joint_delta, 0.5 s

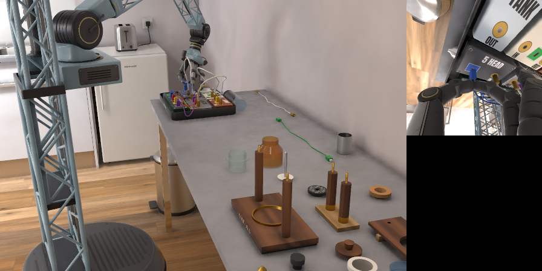R joints -26 63 10 72 -4 72 114, 637 393 92, -42 -17 -89, 23 -97 8, 0, tips 0 -12 159, 30 95 176, 0 6 161, -30 95 176. Torso joints 576. Base. Camera -250 -1659 599, 41 85 -33, 90 -44 -3

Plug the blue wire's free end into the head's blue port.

R512520515464518551479500t500506498i500501500m500492496r500501500 B500500500
